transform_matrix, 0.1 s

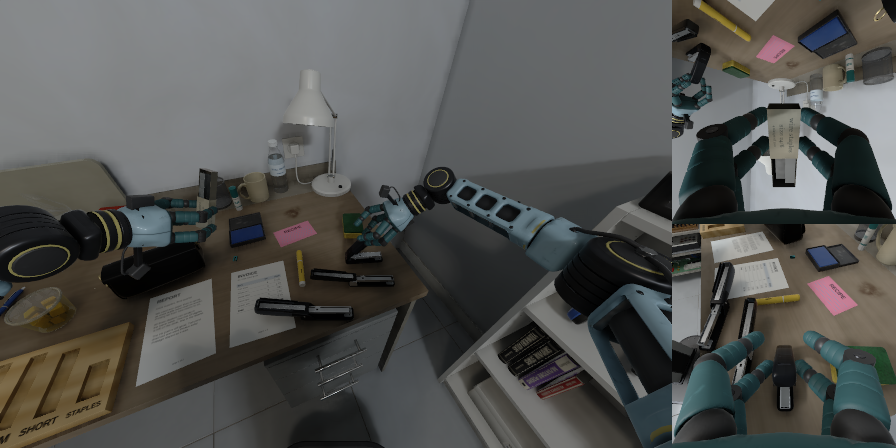R 575 -75 113, -6 77 -64, 100 7 0, 40, tips 18 -28 131, 19 28 131, -19 19 132, -19 -19 132. L 489 272 244, 79 -38 -48, 43 90 1, 29, tips 19 22 131, 19 -23 131, -19 -22 131, -19 23 131. Base. Head 0 42. Camera 136 0 542, 74 0 -67, 0 -100 0
right matrix: -0.043 0.997 -0.058 0.575 0.638 0.071 0.766 -0.075 0.769 -0.004 -0.640 0.113; gripper: 0.040; thumb: 0.018 -0.028 0.131; index: 0.019 0.028 0.131; middle: -0.019 0.019 0.132; ring: -0.019 -0.019 0.132
left matrix: -0.432 0.433 0.791 0.489 0.216 0.901 -0.375 0.272 -0.876 0.009 -0.483 0.244; gripper: 0.029; thumb: 0.019 0.022 0.131; index: 0.019 -0.023 0.131; middle: -0.019 -0.022 0.131; ring: -0.019 0.023 0.131
base: 0.000 0.000 0.000
head: 0.001 0.732

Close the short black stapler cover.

right matrix: -0.041 0.997 -0.061 0.576 0.641 0.073 0.764 -0.093 0.767 -0.008 -0.642 0.088; middle: -0.019 0.010 0.130; ring: -0.019 -0.010 0.129
left matrix: -0.432 0.433 0.791 0.490 0.216 0.901 -0.375 0.272 -0.876 0.009 -0.483 0.244; gripper: 0.014; thumb: 0.019 0.016 0.129; index: 0.019 -0.014 0.128; middle: -0.019 -0.014 0.128; ring: -0.019 0.015 0.128
head: 0.002 0.732
